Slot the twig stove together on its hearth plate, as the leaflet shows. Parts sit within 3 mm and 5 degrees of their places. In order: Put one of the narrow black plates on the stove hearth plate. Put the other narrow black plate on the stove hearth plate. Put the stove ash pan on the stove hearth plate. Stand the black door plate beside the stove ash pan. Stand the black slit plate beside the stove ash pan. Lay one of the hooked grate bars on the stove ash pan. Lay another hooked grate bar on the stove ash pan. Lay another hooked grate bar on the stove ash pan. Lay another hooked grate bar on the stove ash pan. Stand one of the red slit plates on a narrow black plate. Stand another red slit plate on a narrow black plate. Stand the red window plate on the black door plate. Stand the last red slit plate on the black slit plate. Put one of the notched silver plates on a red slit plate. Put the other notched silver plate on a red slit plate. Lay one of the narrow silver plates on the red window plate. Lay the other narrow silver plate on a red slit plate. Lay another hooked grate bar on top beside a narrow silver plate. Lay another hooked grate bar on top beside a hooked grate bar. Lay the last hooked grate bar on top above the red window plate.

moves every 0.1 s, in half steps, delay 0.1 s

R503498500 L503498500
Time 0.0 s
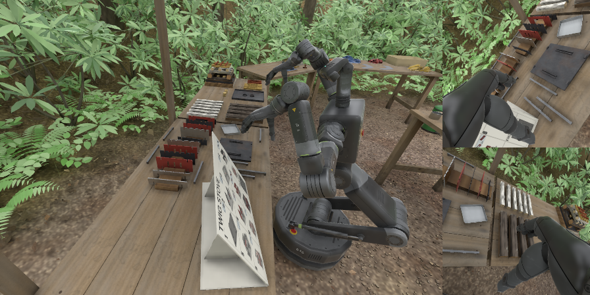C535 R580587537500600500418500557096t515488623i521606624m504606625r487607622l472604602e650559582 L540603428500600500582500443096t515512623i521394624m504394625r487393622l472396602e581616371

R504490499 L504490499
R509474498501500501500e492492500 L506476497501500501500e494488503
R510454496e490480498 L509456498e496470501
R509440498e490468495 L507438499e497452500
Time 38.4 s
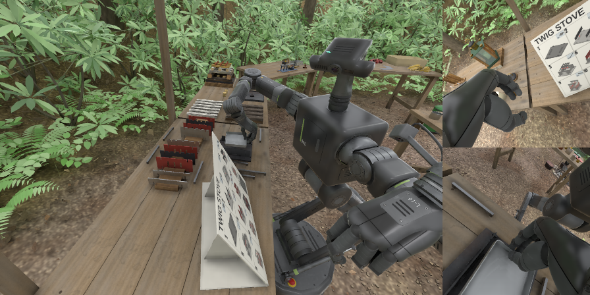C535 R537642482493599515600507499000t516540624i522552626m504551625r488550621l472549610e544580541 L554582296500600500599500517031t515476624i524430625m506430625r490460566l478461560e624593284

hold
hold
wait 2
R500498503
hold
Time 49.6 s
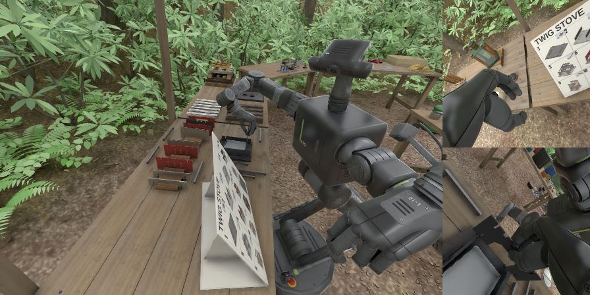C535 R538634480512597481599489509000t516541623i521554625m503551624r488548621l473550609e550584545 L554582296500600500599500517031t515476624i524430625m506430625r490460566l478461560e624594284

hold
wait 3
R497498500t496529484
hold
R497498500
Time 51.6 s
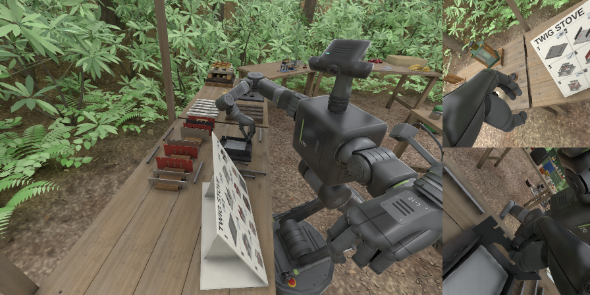C535 R537640480513598484599488505000t516541623i521554625m503551625r488549621l473550609e549586545 L554582296500600500599500517031t515476624i524430625m506430625r490460566l478461560e624594284

R500512500
R499512499499500501500
R500514500496500501500
R501514501494500503500
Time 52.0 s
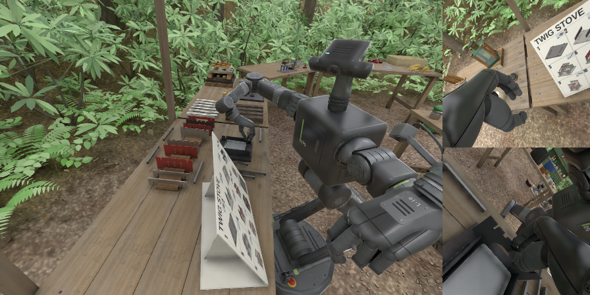C535 R537642480513598484599488505000t516541623i521554625m503551625r488549621l473550609e549587545 L554582296500600500599500517031t515476624i524430625m506430625r490460566l478461560e624594284

R500512503
R500510503497500500500
Rt495529485
hold
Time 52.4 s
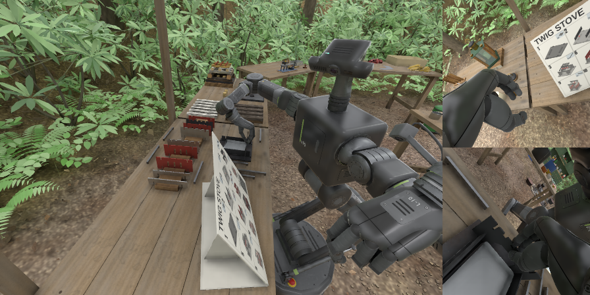C535 R537645480512597481599488505000t516541623i521554625m503551625r488549621l473550609e549588545 L554582296500600500599500517031t515476624i524430625m506430625r490460566l478461560e624594284

hold
Rt497515494i499489496m501496498r500499499
R500498500t500501500i500501500m500499500r500500501
Rt500499500m500501500r500501500l500501500
R500492500t500499500i500502500m500502500r500502500l500502500
R496470504499504501500t499499499i500502499m500502499r500503500l500503500
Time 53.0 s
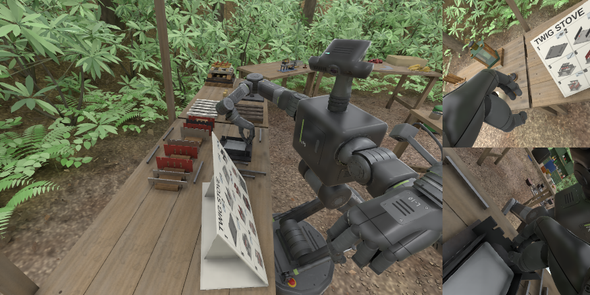C535 R537645480512597481599488505000t516539624i521556625m503552625r488550622l473550609e549588545 L554582296500600500599500517031t515476624i524430625m506430625r490460566l478461560e624594284

R487446509499510501500t499498499i500502499m500503499r500503500l500504500
R462446529499528501500t499492500i500508500m500510500r500511500l500509500e532488517
R440462549500548500500m500510501r500509500l500512500
R423478564500560500500t500494501r500509500
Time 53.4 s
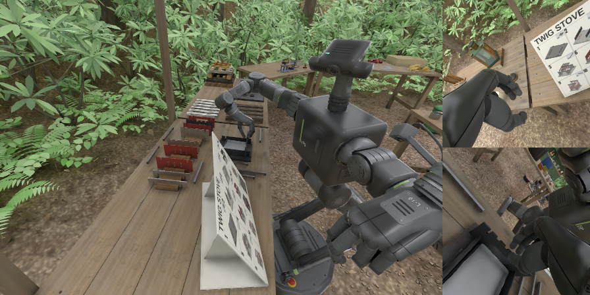C535 R534637482510597480599489498007t515536623i521559625m503556624r487554621l473555609e552587547 L554582296500600500599500517031t515476624i524430625m506430625r490460566l478461560e624594284

R419488565501564501500m501503500r500506500l500507500
R418490564501564501500m501501500
R421492561500562503500t500499500
R421494561500562503500
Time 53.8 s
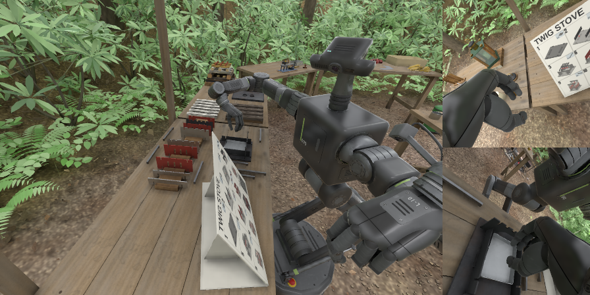C535 R519634494501597478590490458019t515530624i521564625m504564625r487564621l473566609e559587550 L554582296500600500599500517031t515476624i524430625m506430625r490460566l478461560e624593284

R421494561503562503500
R419496563503562503500
R419496560503562503500
R418498561501564501500
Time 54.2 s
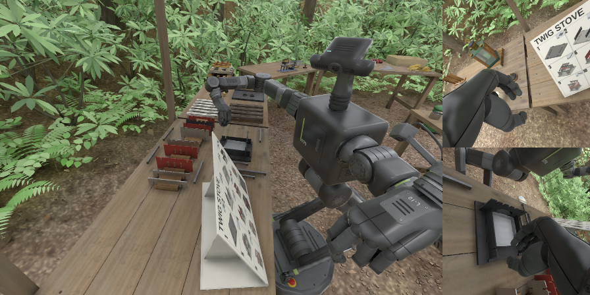C535 R503633506491597480566491425020t515529624i521564625m504564625r487565621l473567609e561588551 L554582296500600500599500517031t515476624i524430625m506430625r490460566l478461560e624593284

R418496558501564501500
R418498558501562501500
R419498557503562503500e489492497
R422502557504560502500e485488495
